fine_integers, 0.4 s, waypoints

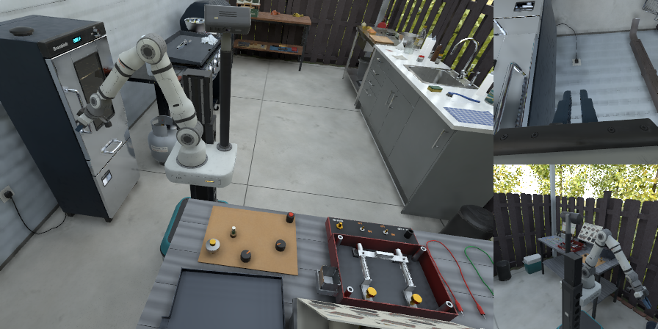R 76 -555 991, 1 -69 -72, 100 0 0, 13. Base. Camera 1121 325 1726, -78 -3 -63, -9 99 7
7581,-55463,99089,17697,17724,-7087,1333,0,0,0

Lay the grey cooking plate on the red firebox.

7781,-55445,99089,17621,17684,-7193,1333,2124,59,-66
